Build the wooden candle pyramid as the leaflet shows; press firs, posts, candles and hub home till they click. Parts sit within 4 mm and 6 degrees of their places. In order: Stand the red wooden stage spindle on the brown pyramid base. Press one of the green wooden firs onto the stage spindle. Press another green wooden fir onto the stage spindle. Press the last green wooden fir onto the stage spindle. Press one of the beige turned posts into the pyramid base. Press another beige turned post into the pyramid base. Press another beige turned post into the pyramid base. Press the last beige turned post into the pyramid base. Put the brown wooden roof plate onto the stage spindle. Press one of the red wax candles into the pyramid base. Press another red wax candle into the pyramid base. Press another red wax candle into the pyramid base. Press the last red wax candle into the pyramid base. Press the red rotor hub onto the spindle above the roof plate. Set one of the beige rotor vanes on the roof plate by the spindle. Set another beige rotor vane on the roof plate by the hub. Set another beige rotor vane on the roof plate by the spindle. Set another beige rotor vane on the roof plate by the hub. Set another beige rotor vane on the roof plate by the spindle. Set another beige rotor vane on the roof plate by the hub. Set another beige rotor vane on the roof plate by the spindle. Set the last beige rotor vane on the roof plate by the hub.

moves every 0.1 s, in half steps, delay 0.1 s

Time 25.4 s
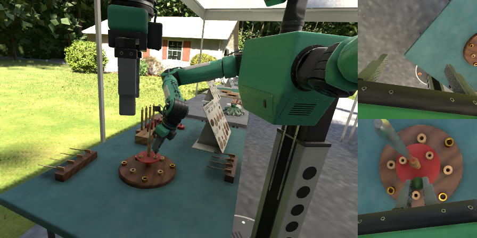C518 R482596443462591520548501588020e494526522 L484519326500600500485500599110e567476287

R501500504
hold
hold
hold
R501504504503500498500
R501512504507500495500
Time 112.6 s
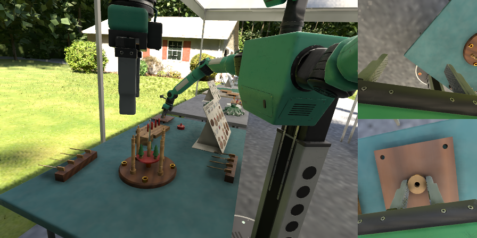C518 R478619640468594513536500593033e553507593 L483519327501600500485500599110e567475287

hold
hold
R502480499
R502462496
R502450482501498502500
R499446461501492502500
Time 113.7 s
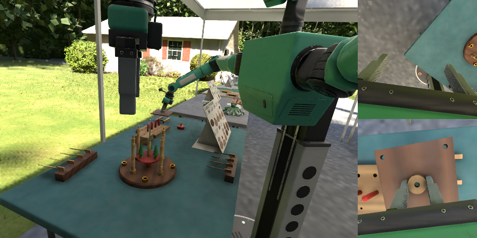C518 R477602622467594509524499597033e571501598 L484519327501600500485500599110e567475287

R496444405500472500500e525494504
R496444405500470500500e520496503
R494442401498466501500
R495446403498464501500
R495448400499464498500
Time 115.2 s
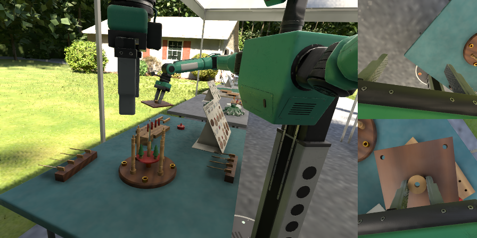C518 R473566541475594478433500574033e566498597 L483519327501600500485500599110e567475287

R502474393498468501500
R503476394500468500500e425490475 Le497498502
R503478394500468500500 Le496508501
R503478394500470500500
R505482393499470498500
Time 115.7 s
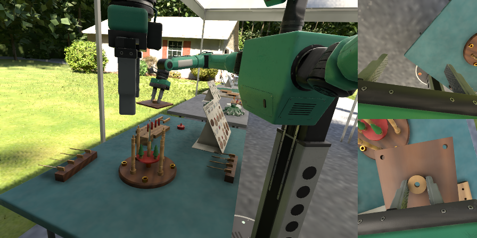C518 R472560512482594471414499550033e548497592 L483519327500600500485500599110e567475287

R505480393497472500500
R506482395498472501500e417490449
R506484395500472500500e417486442 Le494502502
R506484395500472500500e418488436
R505486393498474501500e420490429
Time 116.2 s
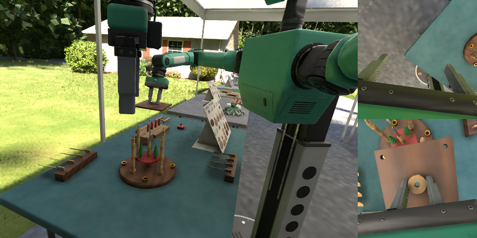C518 R473555483492594467403500525033e526494579 L483519327500600500485500599110e567475287

R505486393498474501500
R507490399500476500500
R507496414500480500500
R506502432498484501500
R505514462497490500500
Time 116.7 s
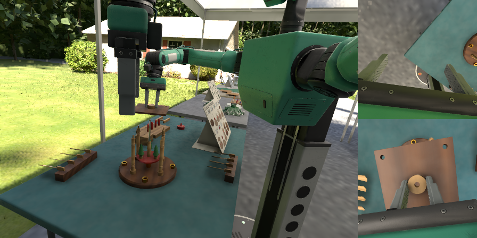C518 R474553456500594467400500502033e507493560 L483519327501600500485500599110e567476287

R501522487
R503518500
hold
hold
hold
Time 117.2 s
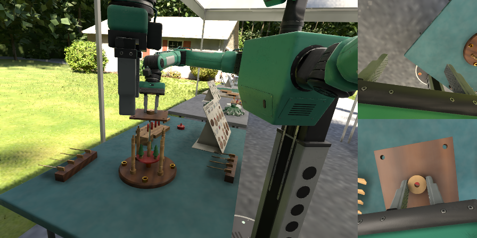C518 R474557450501594466400501498033e504495556 L483519327501600500485500599110e567476287

hold
hold
R501498504
hold
R502498503
hold
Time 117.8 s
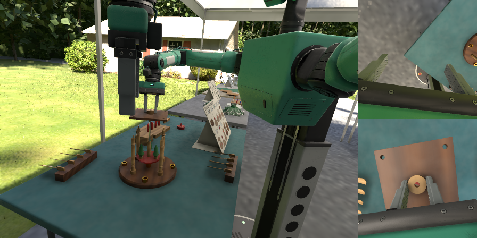C518 R474557451501594466400501498033e505495556 L484519327501600500485500599110e567476287

hold
R503504493501498502500
R504508485
R504510485e488500484
R505510489500498500500e492500489
R504510495e494504492
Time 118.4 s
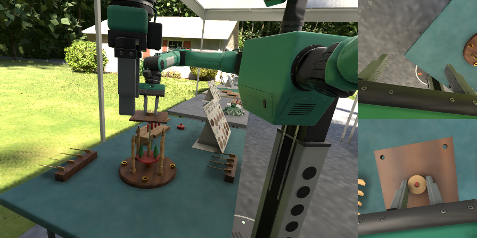C518 R474559448501594466400500497033e503495554 L483519327501600500485500599110e567475287

R503512500e498510497
R500510503e499508498
R501510502e498506497
hold
hold
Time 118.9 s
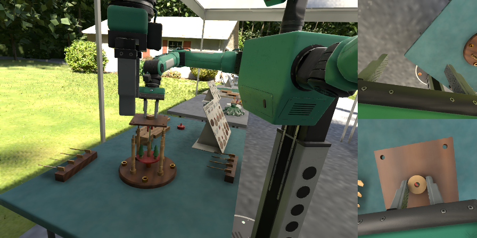C518 R474563448501594466400500496033e502497553 L483519327501600500485500599110e567476287

hold
R502512503
R501528502
R501534502
R501534502
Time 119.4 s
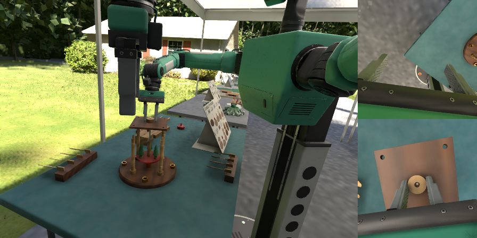C518 R474567448501594467400500496033e502498553 L484519327501600500485500599110e567476287

R503528500
R503524500
R503516500
R503512500
R503510500
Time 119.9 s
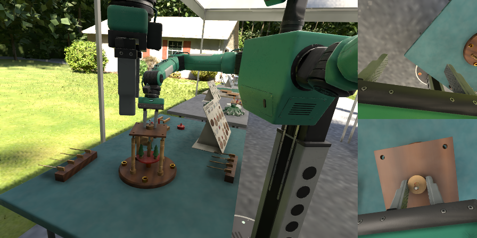C518 R474574448501594467400500496033e502502552 L484519327501600500485500599110e567476287

R501508502
hold
hold
hold
R502502503
R502506503
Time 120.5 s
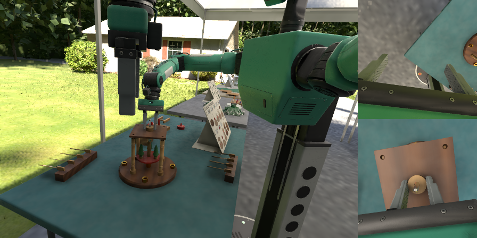C518 R474576448501594467400500496033e502503552 L484519327501600500485500599110e567476287

R501508502
R501508502e498502497
R503504500e497498495
hold
hold
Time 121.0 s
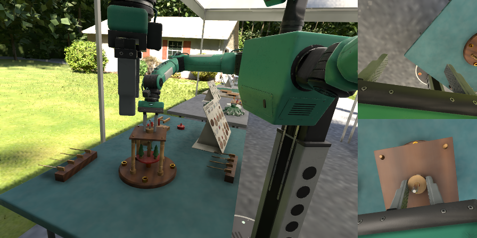C518 R474578448501594467400500496033e502504551 L484519327501600500485500599110e567476287

R501498502
hold
R501498502500500500517
hold
hold
hold
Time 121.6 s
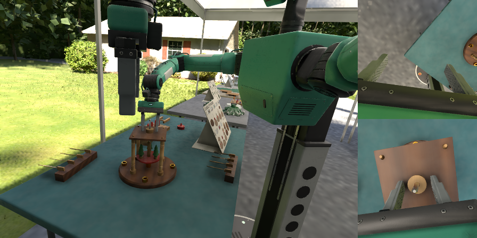C518 R474578448501594467400500496050e502504551 L484519327501600500485500599110e567476287

R502496503
R503478508
R502460516498502501481
R501448522498504501500
R500444524500512500500
R496456525500532500500e512474521
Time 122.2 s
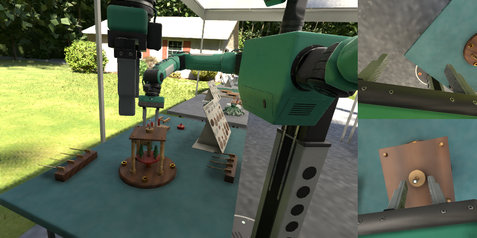C518 R474571451500594466400500498031e504501555 L483519327501600500485500599110e567476287

R491472526500550500500e514482520
R491484526497560500500e516490523
R493488527497564500500e515494521
R492488533498564501500e513494515
R491490539498564501500e513492515
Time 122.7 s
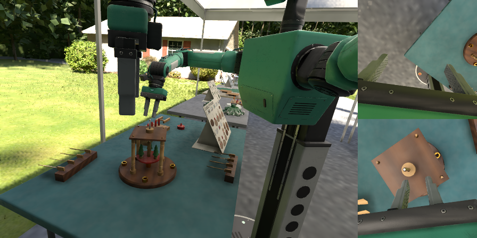C518 R472564457485594468409500542031e508496561 L483519327501600500485500599110e567475287

R491494546498564501500
R489498554498564501500
R488508570498564501500
R488514583500564503500
R486522594501564502500
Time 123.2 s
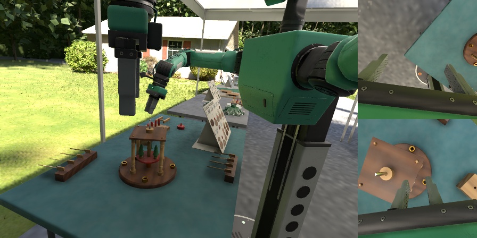C518 R469563471468593481449500586031e514496568 L484519327501600500485500599110e567475287

R486528598500564500500e533508533
R486534601500564503500
R486536601500564503500
R488536597501564502500
R490538596501564502500
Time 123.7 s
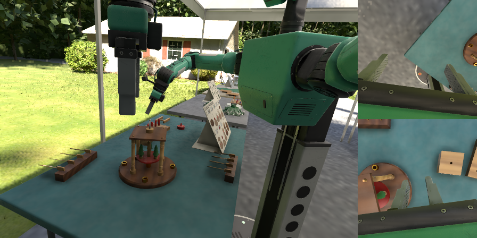C518 R464571497462592503507500600031e524500577 L484519327500600500485500599110e567476287

R491538590501562502500e515512511
R491538590501564502500e509508506
R493538586501564502500e504508502
R493538583503564500500
R494538581503564500500
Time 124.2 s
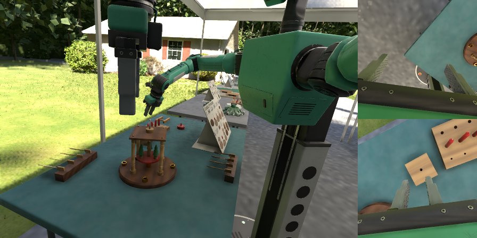C518 R461582523469592525563500578031e529503581 L484519327501600500485500599110e567476287

R495538580501564502500
R496538577501562502500
R498540573503560500500
R498544563503552500500e487514489
R497544551503540500500e487512489
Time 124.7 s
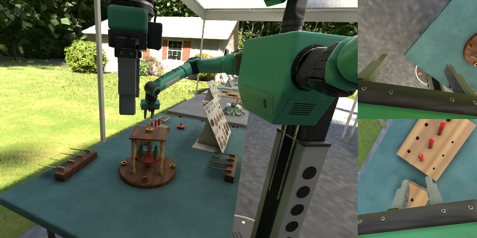C518 R460593544489591540596499529031e529508580 L484519327500600500485500599110e567476287

R498542536500520500500e487512489
R501536522500506500500e491514491
R501518512
hold
hold
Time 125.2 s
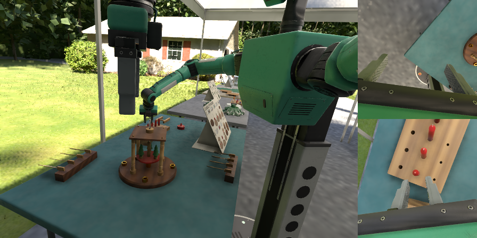C518 R459604553497591542600499510031e527511578 L483519327500600500485500599110e567476287

hold
hold
hold
R503498498
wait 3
R499510508
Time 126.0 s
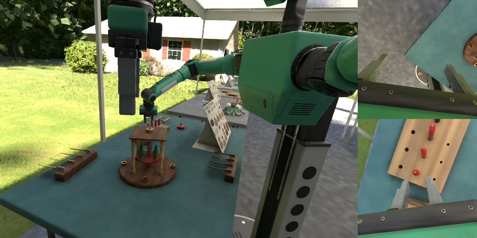C518 R459603553496591542599499510031e527511579 L483519327501600500485500599110e567476287

R497522517
R497530520501500502500
R498534518
R500534517
R500528514
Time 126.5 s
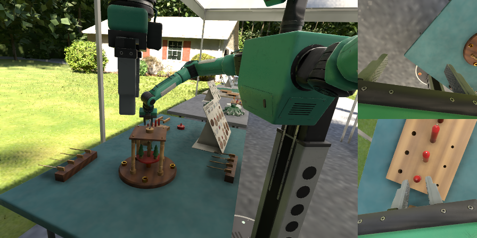C518 R458610557496590543599499510031e527513578 L483519327501600500485500599110e567476287

R503522510
R501516509
R501510504
hold
hold
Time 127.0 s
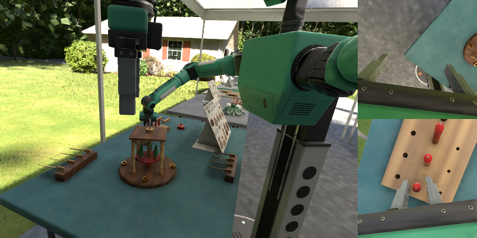C518 R458616560496590543599500510031e526516577 L483519327501600500485500599110e567476287

R503496500500500500469
hold
hold
hold
hold
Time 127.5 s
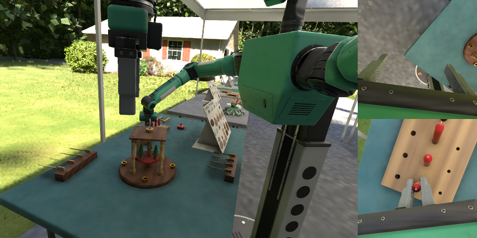C518 R458616560496590543599500510013e526516577 L483519327501600500485500599110e567476287

hold
R502480499
R500462500
R500452500e502478506
R504452495
R515456480500496500500
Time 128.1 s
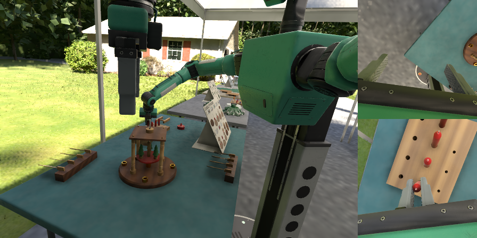C518 R458608560496590543599500510013e528513579 L484519327501600500485500599110e567476287

R530460459500488500500
R544464437500478500500
R558468422500470500500
R564476418500460500500
R567482415500452500500e507490507
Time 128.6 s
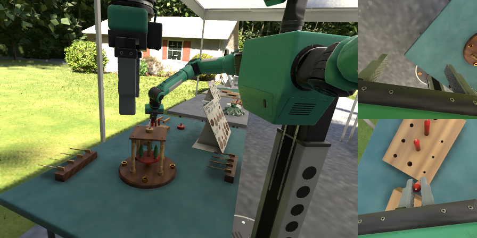C518 R468599544487590541596500529013e532509582 L484519327501600500485500599110e567476287

R568488417500446500500
R566492414500440500500
R564500410500438500500
R556502406497438500500
R548504399497440500500e468512476
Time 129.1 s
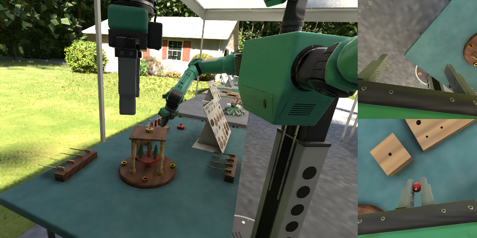C518 R486597520468590529566500575013e534509583 L484519327501600500485500599110e567476287

R543506395500446500500e453518465
R534504392500452500500e442522453
R530504390500458500500e435526443
R525502391500464500500e431528431
R523502391497468500500e433526423
